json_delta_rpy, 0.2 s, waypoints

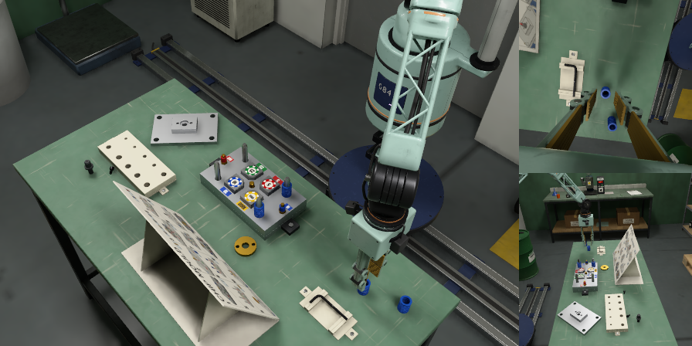R 762 417 81, 0 0 -100, -100 0 0, 46. Base. Camera 1390 741 1198, -44 -50 -75, -74 67 -1

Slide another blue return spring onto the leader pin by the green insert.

{"arm": {"position": {"x": -0.7, "y": -0.7, "z": -15.0}, "rotation": {"roll": -0.1, "pitch": 0.1, "yaw": -0.1}, "grip": 0.24}, "base": {"forward": 0.0, "left": -0.4, "turn_left": 0.0}}
